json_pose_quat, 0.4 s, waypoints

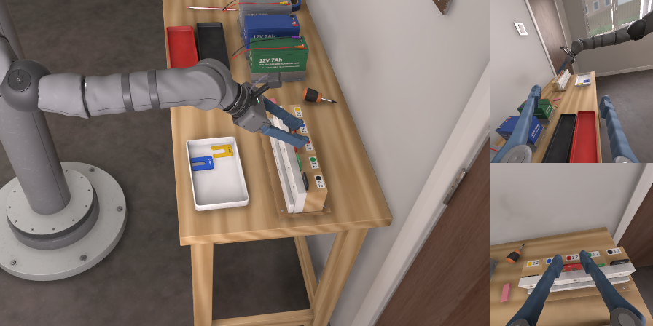R 865 -205 125, 75 27 -60, 34 -94 0, 36. L 472 179 217, 56 -81 -15, -78 -47 -42, 124. Camera 862 -1003 914, -9 65 -75, 98 20 6
{"right": {"position": [0.865, -0.205, 0.125], "rotation": [0.076, -0.882, -0.155, -0.438], "gripper": 0.036}, "left": {"position": [0.472, 0.179, 0.217], "rotation": [0.169, 0.579, -0.488, 0.631], "gripper": 0.124}}

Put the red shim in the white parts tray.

{"right": {"position": [0.865, -0.206, 0.152], "rotation": [0.077, -0.882, -0.156, -0.439], "gripper": 0.000}}
